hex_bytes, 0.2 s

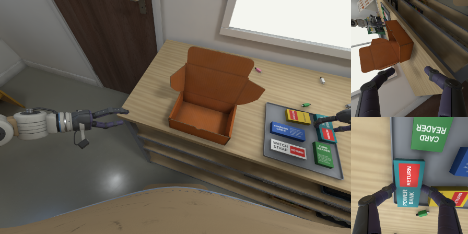R 618 555 289, 5 99 16, -96 0 28, 51, tips 0 -36 146, 0 31 146. L -192 464 281, 83 43 36, -47 88 1, 65, tips 0 41 146, 0 -40 147. Base. Head 0 58. Camera 1400, 0 85 52, 100 0 0

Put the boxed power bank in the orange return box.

800800800800800800B728008008008008008008008008008008008007B2800800800800800800800800800800800
